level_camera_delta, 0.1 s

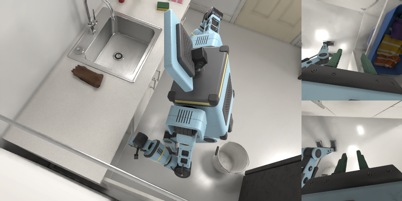R 364 1515 1024, -2 100 0, 14 0 99, 30. L 13 1436 338, -9 100 3, -92 -9 39, 59. Base. Camera 2173, 7 90 43, 100 -7 0

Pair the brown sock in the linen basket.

R500500500500500500500 L500491500502501499500 B500500500
